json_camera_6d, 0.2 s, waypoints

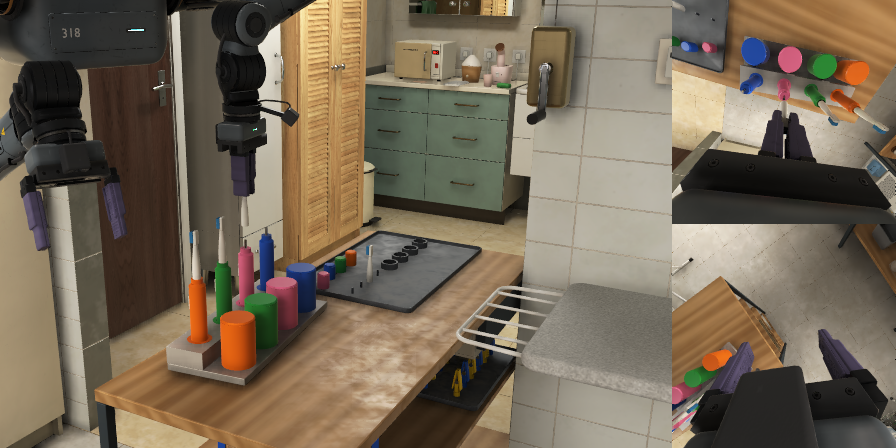R -341 14 1066, 24 97 -10, -80 14 -58, 94. L -164 -64 1423, -1 96 29, -37 27 -89, 10. Camera 619, 1 -96 -29
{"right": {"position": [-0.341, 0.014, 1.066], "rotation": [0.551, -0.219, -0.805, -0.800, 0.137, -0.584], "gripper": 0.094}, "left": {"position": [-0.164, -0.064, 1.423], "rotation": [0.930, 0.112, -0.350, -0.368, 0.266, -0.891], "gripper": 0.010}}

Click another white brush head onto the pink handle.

{"right": {"position": [-0.341, 0.014, 1.066], "rotation": [0.553, -0.219, -0.804, -0.798, 0.138, -0.586], "gripper": 0.094}, "left": {"position": [-0.165, -0.059, 1.425], "rotation": [0.930, 0.112, -0.351, -0.368, 0.265, -0.891], "gripper": 0.000}}
